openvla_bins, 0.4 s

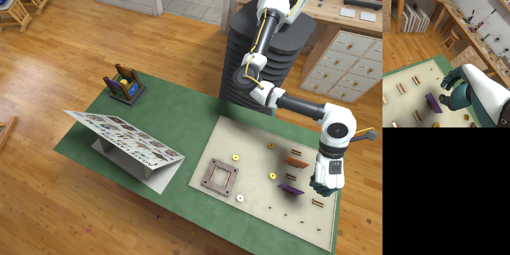R 423 182 626, 4 49 87, 3 87 -49, 15, tips 15 32 124, 24 62 125, 6 62 125, -10 40 66, -21 39 60. Base. Camera 823, -4 -47 -88

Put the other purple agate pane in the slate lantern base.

105 153 172 135 166 199 39 128 128 128 128 128 128 128 128 128 128 128 128 128 128 128 128 128 128
